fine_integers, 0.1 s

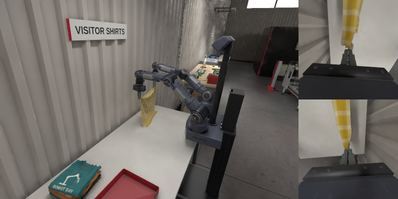R 636 -207 340, 0 -1 -100, 100 -1 0, 2. L 630 132 318, -1 0 -100, -100 -2 1, 2. Base. Camera -64 1339 889, 40 -83 -39, -89 -45 4
63649,-20665,33951,22299,22079,-64,198,62986,13240,31792,22357,-22010,-76,155,0,0,0

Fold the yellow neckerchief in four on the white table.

63302,-19366,34675,22315,22082,-64,192,63130,14596,33422,22257,-22103,-91,0,0,-3,0
